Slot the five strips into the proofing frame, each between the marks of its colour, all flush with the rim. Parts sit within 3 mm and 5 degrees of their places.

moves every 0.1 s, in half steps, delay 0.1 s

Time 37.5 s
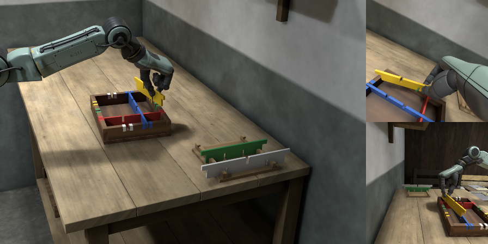C526 R480636589495598521591495542000t519547649i522566651m508554576r486552568e377599534

R484500524501436503500
R482500525503436503500
R482500523503436503500
R484500524500436504500
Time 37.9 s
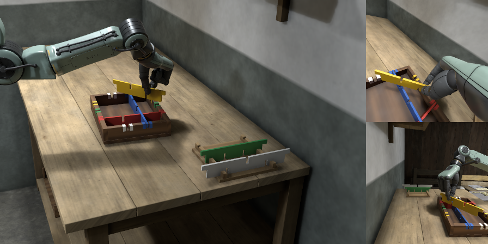C526 R475636594486597517561495579000t519547649i522566651m508554576r486552568e387596535

R484500526500436504500
R481500527501436503500
R478500528501438503500
R477500532500444504500
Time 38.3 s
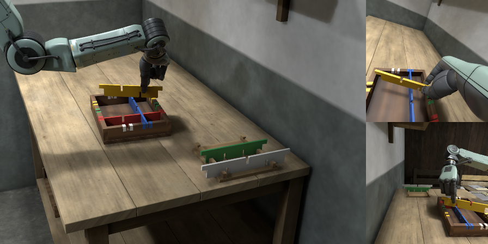C526 R472636598479597509522496597000t519547649i522566651m508554576r486552568e401590540

R475504531500456504500
R476510527499474502500
R481512521
hold
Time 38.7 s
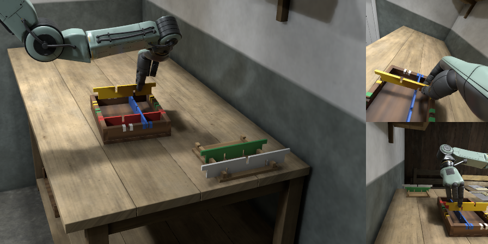C526 R466637605475597500484496599000t519547649i522566651m508554576r486552568e409584546

hold
hold
R500500500
R500502500t503511497
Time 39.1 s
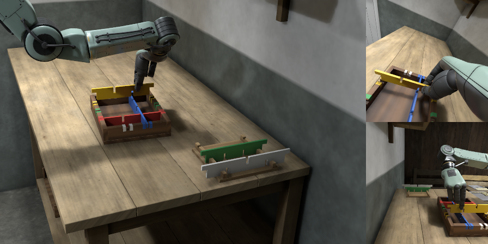C526 R465638606475597500483496598000t519547649i522566651m508554576r486552568e409584547

R502508501496502499500
R503514499495504496500
R502518501
R500522500498500499500
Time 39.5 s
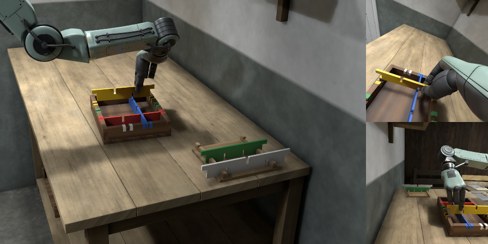C526 R465640606476597499485498599000t520547649i522566651m508554576r486552568e408585547

R500522500
R500520500
R500510500
hold
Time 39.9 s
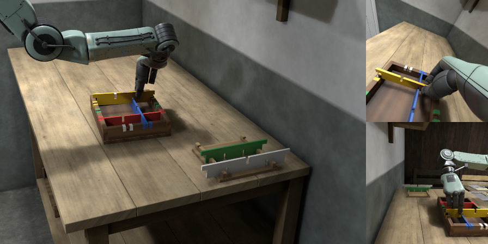C526 R465645606476597498485499599000t520547649i522566651m508554576r486552568e408584547

hold
hold
R500502500499498502500
R500504500
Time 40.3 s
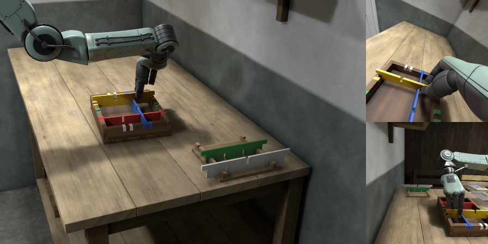C526 R465645606477597498485499599000t520547649i522566651m508554576r486552568e408584547

R502506501
R500510500
R500510500
R500510500
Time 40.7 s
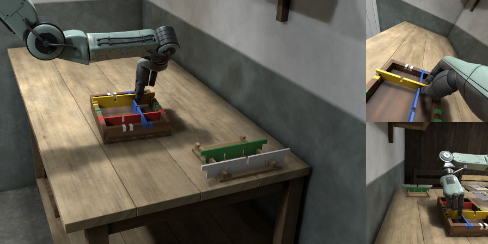C526 R465647606476597497484499599000t520547649i522566651m508554576r486552568e409584548

R500510500
R500510500
R500510500
R500508500
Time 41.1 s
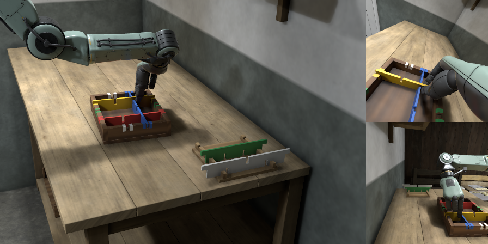C526 R465649606476597497484499599000t520547649i522566651m508554576r486552568e409584548

R500510500
R500508500
hold
R500502500
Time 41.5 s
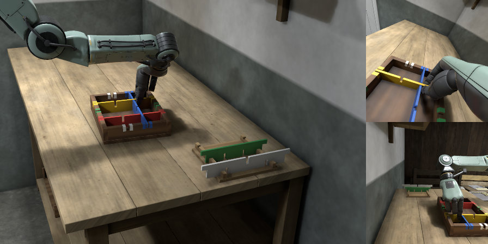C526 R465651606476597497484499599000t520547649i522566651m508554576r486552568e410583548

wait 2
Rt502506498i501493498
Rt500501500i500499500
Rt500499500i500501500
hold
Rt500499500i500501500
Ri500501500
Rt500496500i499504500
Rt500494499i499506499m500500502r500498505
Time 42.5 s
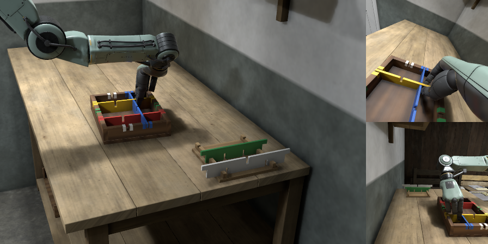C526 R465651606476597497484499599000t520544649i522568651m508554576r486552568e410583548

R500500500t500496499i499504499m500499509r500497507
Rm500499506r500497508
Rm500497506r500499507
Rm500498505r500500505
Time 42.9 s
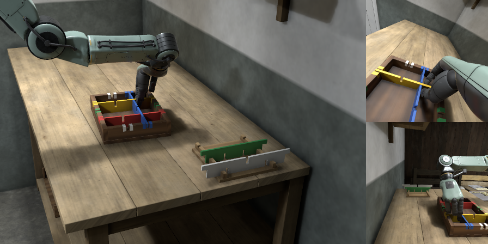C526 R465651606476597497484499599004t520540648i521573650m508553583r487548575e410583548

hold
hold
R500476500m500501502r500500501
R501452496
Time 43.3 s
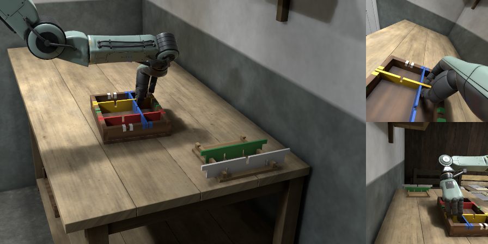C526 R465651606476597497484499599003t520540648i521573650m508550587r487549579e410583548

R510436485498508493500
R520430471498518489500m499501501
R527440459498528482500
R534464451499538476500
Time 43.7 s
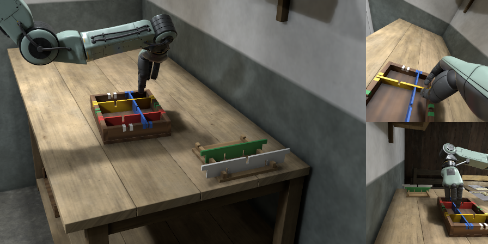C526 R469636602483598499493500600003t520540648i521573650m508552589r487549580e406586545

R536482445503548471500m500501501
R538494442506554468500
R541500439509560467500
R541502439512562468500
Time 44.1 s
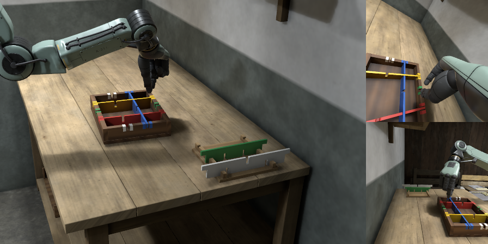C526 R478633590505600504530495595004t520540648i521573650m508553590r487549580e392594537

R542502437515562467500
R544502436519562469500
R544504436524562473500
R545504434527562476500
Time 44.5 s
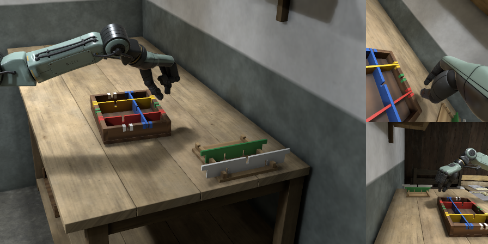C526 R487632579527596508563476574004t520540648i521573650m508553590r487549580e374600531

R544504436527560480500
R541504445525552484500
R536504452521546489500
R535502456521542491500
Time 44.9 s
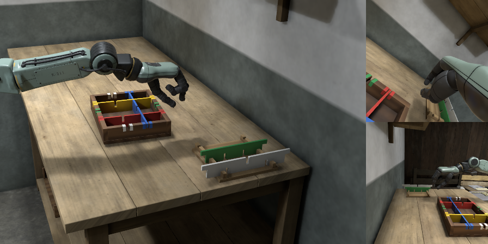C526 R498633564545588512583454530004t520540648i521573650m508553590r487549580e365601528

R534502457522538494500
R531502459521536495500
R531502459520536497500
R533502459520536499500
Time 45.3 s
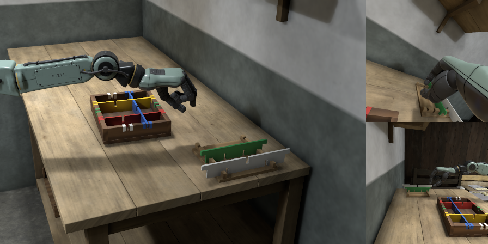C526 R506633555551585513586449498004t520540648i521573650m508553590r487549580e366601528

R534502457521538502500
R535502454524542505500
R541500450526546506500
R549500440529552509500
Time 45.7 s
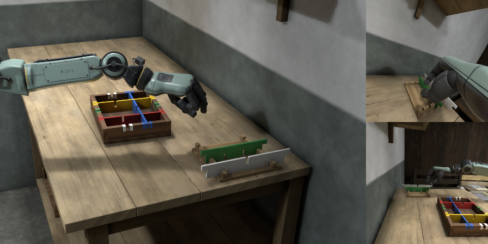C526 R513633546553584513581454464004t520540648i521573650m508553590r487549580e371601529

R557500432532558512500
R557500430532562517500
R557500432531562519500
R556500434527558519500
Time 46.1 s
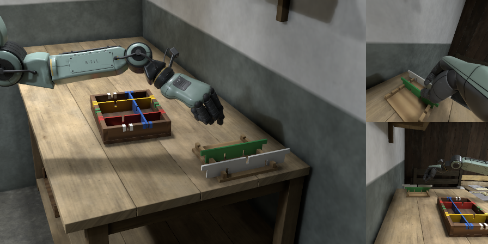C526 R525633531550586512560476424004t520540648i521573650m508553590r487549580e388596532

R554504438522554519500
R548514444516542515500
R541526450511530511500
R532532457507520509500
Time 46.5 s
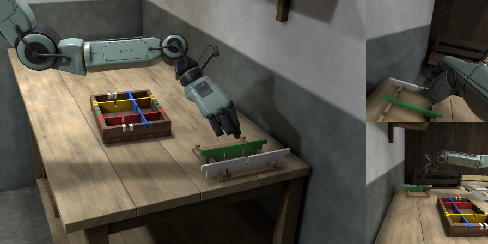C526 R536636518544589510531495405004t520540648i521573650m508553590r487549580e411585532

R521530474502510505500
R507528488501504503500
R501516498500502500500
hold
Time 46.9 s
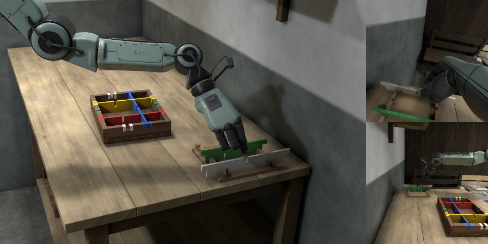C526 R540642513541591509524499403004t520540648i521573650m508553590r487549580e421578531

hold
hold
R498516499
R499532497
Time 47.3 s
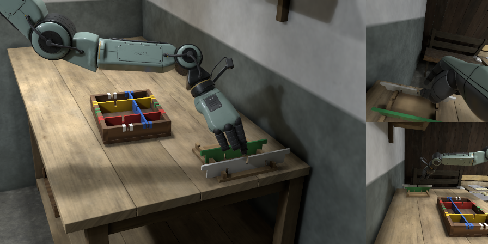C526 R540642513542591509524498403004t520540648i521573650m508553590r487549580e421578531

R499536497
R498530499
R498526499
R500520500
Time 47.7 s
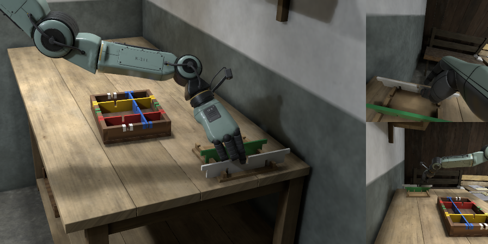C526 R540650513542591509524498403004t520540648i521573650m508553590r487549580e422576531

R500510500
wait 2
Ri500499500
Rt500504500i501496500
hold
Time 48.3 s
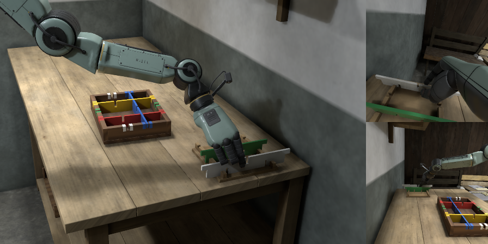C526 R540652513542591509524498403004t520540648i521573650m508553590r487549580e423575531

Ri501496500
Rt500503500i500496500
Rt500503500i500496500
Ri500496500
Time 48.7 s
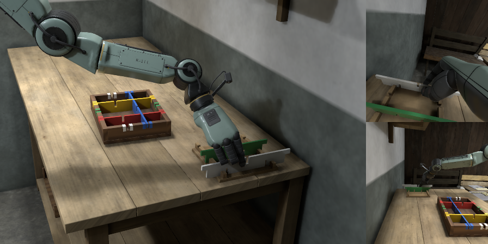C526 R540652513542591509524498403000t520544648i522568650m508553590r487549580e423575531

Rt500501500i500499500
Rt500504498i501495498m500500498r500500498
Rt501508497i502492497m500499496r500500496
R500498500t501509497i502491497
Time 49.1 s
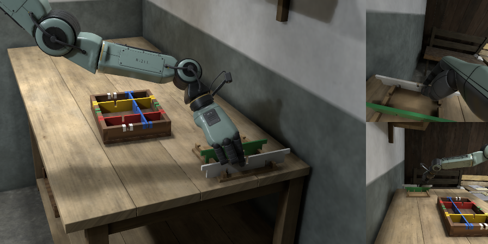C526 R540652513542591509524498403000t520544649i522567650m508553590r487549579e423575531

R500484500t501509497m500500496r500500496
R497466501m500500496r500500497
R490450509m500500496r500500497
R482442514500498500500m500500496r500501497
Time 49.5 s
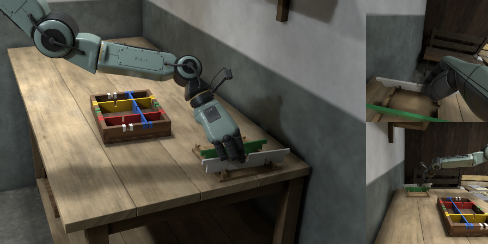C526 R540648513542591509524498403000t520546648i523566650m508552584r487549574e422577531

R472448523500494500500
R457466533500486500500t501508498i501491497m500500496r500501497
R446480539500480500500
R440488543500474500500m500500497r500501497
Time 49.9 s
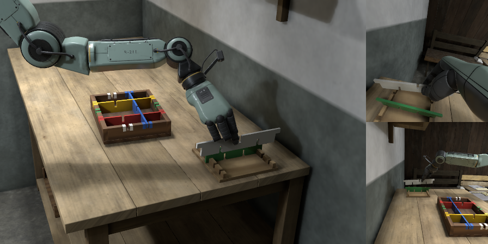C526 R533638518541590511529498404000t520546648i523566650m508552580r486550571e412585532

R434494549503464499500m500501498
R424500556503456499500
R415500563503450499500m500502498r500501499
R409500568503444499500
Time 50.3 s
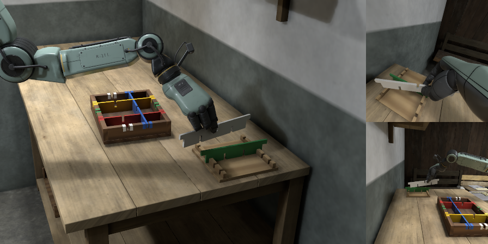C526 R521636527538590520548499412000t520545648i523566650m508553577r486551568e393595531

R408502571503442499500
R408502571503442499500
R408502571503442499500
R408502571504442500500
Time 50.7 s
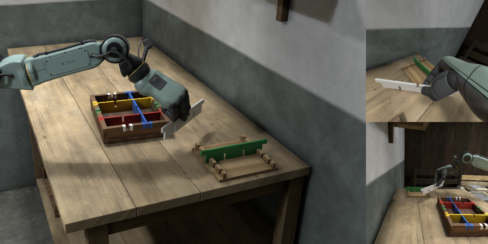C526 R498636545526590535582498444000t520545648i523566650m508555575r486551568e371601529

R407500573504442501500
R409500574504442501500
R408502576504442501500
R408502576506444502500
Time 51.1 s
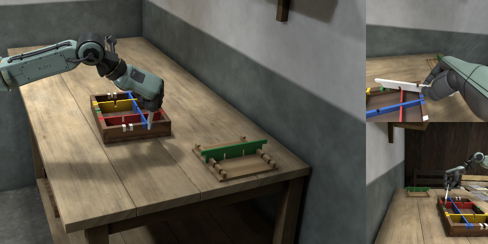C526 R477636561509590543599499483000t520545648i523566650m508555575r486551568e357602527

R416502568504458501500
R425506559504474501500
R444512545504486501500
R466514526
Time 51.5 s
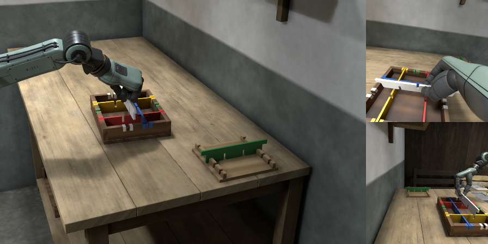C526 R458636576495589545599499514000t520545648i523566650m508555575r486551568e348602525

R485510511
hold
Rt502509497i501492497
hold
